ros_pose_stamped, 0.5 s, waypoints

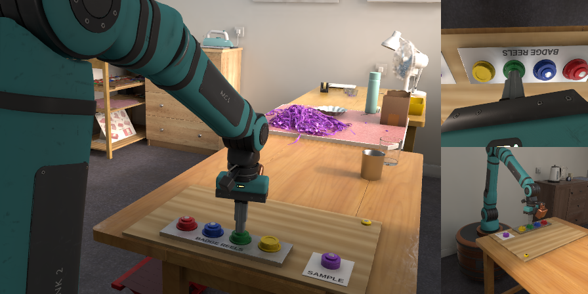R 638 -148 56, 0 0 -100, 0 100 0, 0. Camera -244 -292 508, 94 21 -29, 22 -97 3
pose: {position: {x: 0.6385, y: -0.1485, z: 0.0555}, orientation: {x: 0.000, y: 1.000, z: 0.002, w: 0.002}}
gripper: {position: 0.0000}

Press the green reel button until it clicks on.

pose: {position: {x: 0.6401, y: -0.1500, z: 0.0691}, orientation: {x: 0.000, y: 1.000, z: 0.001, w: 0.000}}
